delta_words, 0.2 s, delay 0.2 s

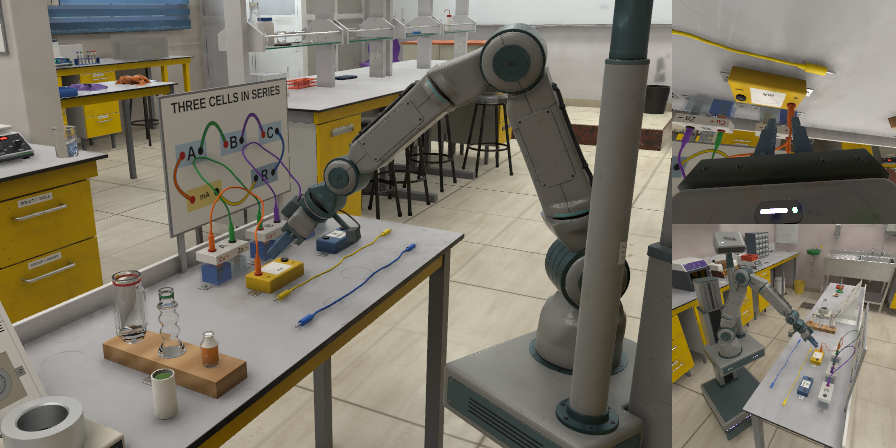R -124 445 1242, -63 73 27, -26 12 -96, 21. Base. Camera 530, 0 30 95, 100 2 0

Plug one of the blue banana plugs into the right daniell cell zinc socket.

R right 51 up 15 away 30 tipaway 18 ccw 4 tipright 10 B500500500
